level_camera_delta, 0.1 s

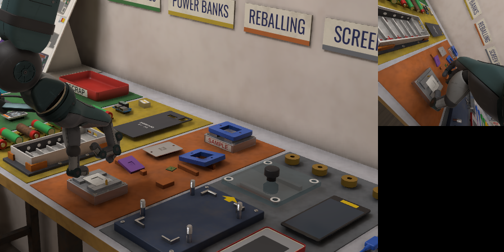R -139 441 947, 21 97 -10, 63 -6 78, 27, tips 16 18 106, 16 76 108, 6 43 74. Base. Camera 480, 1 35 94, 100 -2 0

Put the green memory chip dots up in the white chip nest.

R513495512498502506512t500490512i499511515m500500500 B500500500
